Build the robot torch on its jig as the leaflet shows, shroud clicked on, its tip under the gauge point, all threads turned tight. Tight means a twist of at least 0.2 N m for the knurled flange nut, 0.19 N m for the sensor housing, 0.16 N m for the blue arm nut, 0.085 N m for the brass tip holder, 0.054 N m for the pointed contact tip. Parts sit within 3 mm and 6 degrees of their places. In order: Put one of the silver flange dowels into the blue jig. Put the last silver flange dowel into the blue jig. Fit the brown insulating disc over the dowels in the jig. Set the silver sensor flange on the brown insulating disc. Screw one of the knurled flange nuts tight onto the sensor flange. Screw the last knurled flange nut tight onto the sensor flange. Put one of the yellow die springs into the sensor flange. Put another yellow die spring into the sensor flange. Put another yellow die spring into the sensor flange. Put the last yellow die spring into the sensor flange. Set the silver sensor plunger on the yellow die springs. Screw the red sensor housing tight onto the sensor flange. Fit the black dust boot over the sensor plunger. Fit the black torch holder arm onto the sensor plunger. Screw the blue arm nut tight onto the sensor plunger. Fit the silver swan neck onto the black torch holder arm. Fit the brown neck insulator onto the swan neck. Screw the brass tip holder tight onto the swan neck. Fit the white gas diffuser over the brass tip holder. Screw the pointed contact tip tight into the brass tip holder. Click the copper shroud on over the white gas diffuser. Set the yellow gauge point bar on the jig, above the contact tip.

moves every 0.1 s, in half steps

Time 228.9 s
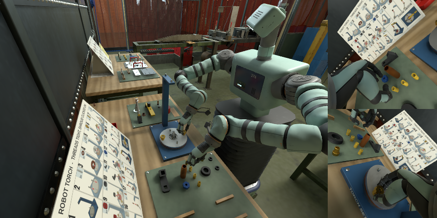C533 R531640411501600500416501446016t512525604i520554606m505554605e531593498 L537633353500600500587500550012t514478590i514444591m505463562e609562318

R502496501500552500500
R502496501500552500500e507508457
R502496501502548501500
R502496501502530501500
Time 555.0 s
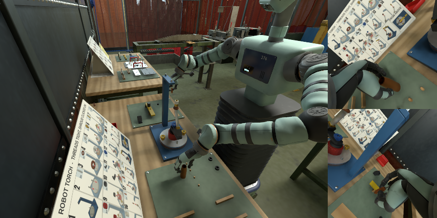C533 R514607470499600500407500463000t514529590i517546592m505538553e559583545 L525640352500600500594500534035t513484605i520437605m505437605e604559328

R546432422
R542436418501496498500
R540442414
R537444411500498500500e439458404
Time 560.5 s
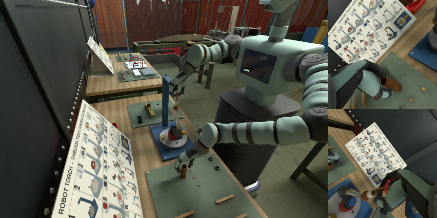C533 R516581405498600504409500458001t517529590i518546592m505538553e537565483 L525638352500600500594500534035t513484605i520437605m505437605e604558328

L502442510496498505500
L503430515492496509500
L504432527489492517500
L505440538484488526500
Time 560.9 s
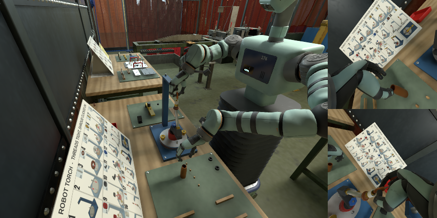C533 R516581405498600504409500458001t517529590i518546592m505538553e537565483 L525624356490599493592512538035t513484605i520437605m505437605e606553326

L504444542482486529500e485506511
L504444542482484529500e479508516
L506444543482484529500e475518521
L504446545479486529500e471526526
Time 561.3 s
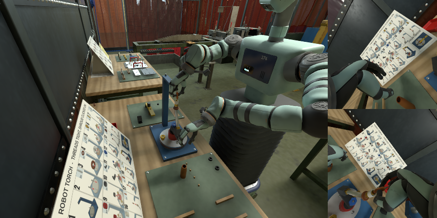C533 R516581405498600504409500458001t517529590i518546592m505538553e537565483 L525613363472594479583534545035t513484605i520437605m505437605e603555328

L504444545479486529500e470530530
L504444545480486530500e471538536
Ri500489493 L504446545480486530500e473546540
L504448545480486530500e479564545
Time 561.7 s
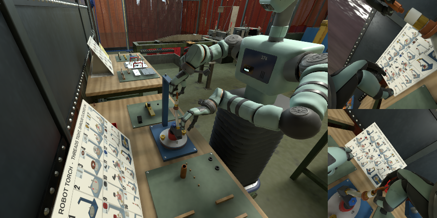C533 R516581405498600504409500458001t517529590i517546592m505538553e537565483 L525600372456581463568558546035t513484605i520437605m505437605e597563335

L503448544480484530500e488584552
Rt502510495i502491494 L504450542479484529500e493588559
L505454538480486528500e494570557
L503458534483488524500e492550551
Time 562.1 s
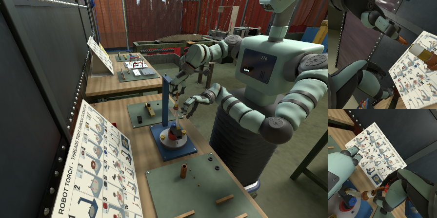C533 R516581405498600503409500458001t518529590i517546592m505538553e537565483 L526588381444562445546578542035t513484605i520437605m505437605e595580347

L504468527488492518500e494530539
Rt500510495i501490493 L503480518491494514500e497518526
L502488510
hold
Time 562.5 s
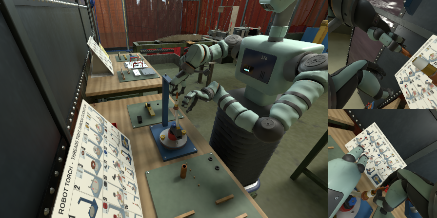C533 R516581405498600503409500458001t518529590i516546592m505538553e537565483 L526584384442555440538584539035t513484605i520437605m505437605e594585353

hold
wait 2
R502498501500500503500
R504500501502500507500
R506504499504500508500
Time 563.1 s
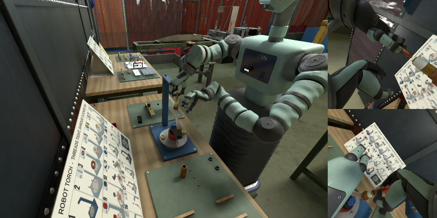C533 R516582405495600505409497458001t518529590i516546592m505538553e537565483 L526584384442555440538584539035t513484605i520437605m505437605e594585353

R503506500
R502506501
R503506503
R503504503
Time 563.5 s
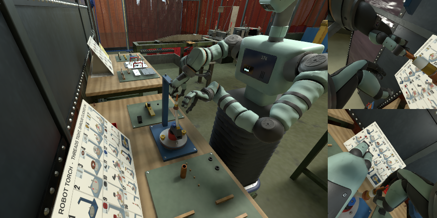C533 R516584405494600505409496458001t518529590i516546591m505538553e537566483 L526584384442555440538584539035t513484605i520437605m505437605e594585353

hold
hold
Rt499510496i502490494
hold
hold
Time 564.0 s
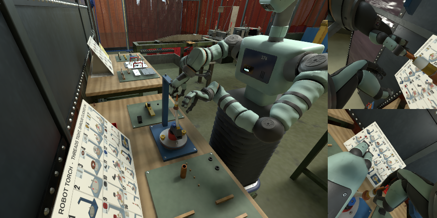C533 R516584405494600505409496458001t517529590i516546592m505538553e537566483 L526584384442555440538584539035t513484605i520437605m505437605e594585353

R502500501500502500500
R502500501499510502500t499508496i501491494
R503500500496542502500i501491495
R504500498496576502500e505466450
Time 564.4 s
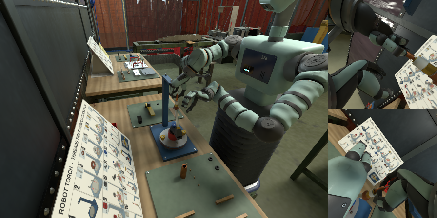C533 R516584405494600505406496465001t517529590i517546592m505538553e538565480 L526584384442555440538584539035t513484605i520437605m505437605e594585353

R505500497496592505500t499508497i500492495e494404444
R503500500495590506500i499492495e494362451
R499498504496558505500t501507497
R497496503
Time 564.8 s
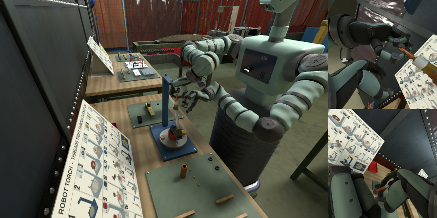C533 R516584405493600505404492527001t514529590i518546591m505538553e537544470 L526584384442555440538584539035t513484605i520437605m505437605e594585353

R500496503
Rt503507497i501493496
hold
hold
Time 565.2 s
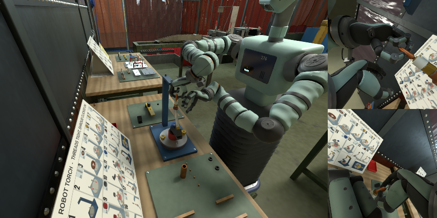C533 R516584405494600505405492531001t515528590i516546591m505538553e537543470 L526584384442555440538584539035t513484605i520437605m505437605e594585353

R503496500498498499500t501504498i501496498e500498500
R504496498498494496500t499500500i500499500e499496504
R505494497497492495500t499499500i500501500
R507494495495484493500t499498500i500502500e494510513
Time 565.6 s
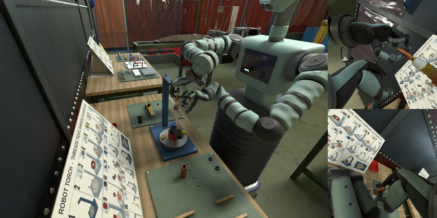C533 R517583404496600503404495527002t515527590i515547592m505538553e537543471 L526584384442555440538584539035t513484605i520437605m505437605e594585353

R505496497497448495500t500498500i500502500e487540538
R503496500500412497500t500497500i500503499
R502496504501396498500e491582570
R502498504501394498500t500499500
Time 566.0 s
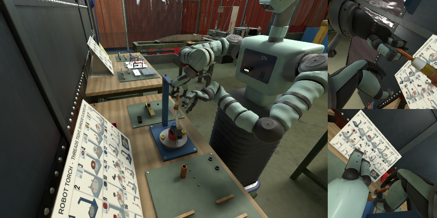C533 R517583403499600502404499471007t515524590i515550591m505538553e534555483 L526584384442555440538584539035t513484605i520437605m505437605e594585353

R500498503500394500500
R502498501500392500500t500501500i500501501
R502498501501392498500i499502501m500500501
R500496500501394498500e505522507
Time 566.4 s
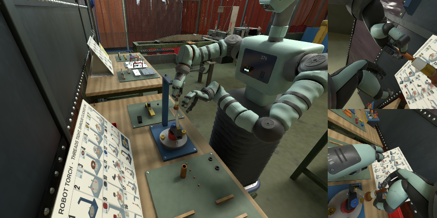C533 R517583403498600502456501410007t515525590i515551591m505538553e534562493 L526584384442555440538584539035t513484605i520437605m505437605e594585353

R500496500500394497500i499502500m500499502
R503498500500394497500m500499505
R503496500501394498500i500501500m500499506
R503496500503394500500m500499506
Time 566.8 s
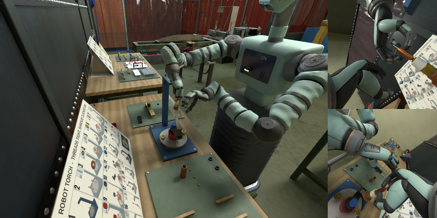C533 R517583403498600501526502403007t515525590i515553592m505537556e535562486 L526584384442555440538584539035t513484605i520437605m505437605e594585353

R503496500503394500500m500500504
R503496500501402498500m500500503
R503496500500440500500
R504496501502480501500
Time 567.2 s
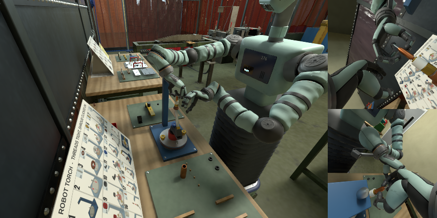C533 R517583403499600500584501446007t515525590i515553592m505536561e539552469 L526584384442555440538584539035t513484605i520437605m505437605e594585353

R503496505503496503500
R503498505
hold
hold
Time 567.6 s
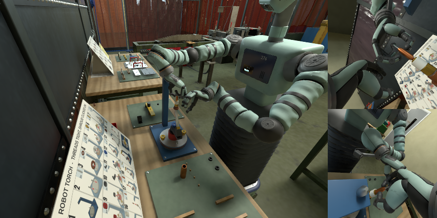C533 R517583403498600501587502450007t515525590i515553592m505536562e539552469 L526584384442555440538584539035t513484605i520437605m505437605e594585353

hold
R503498500
R503498500
hold
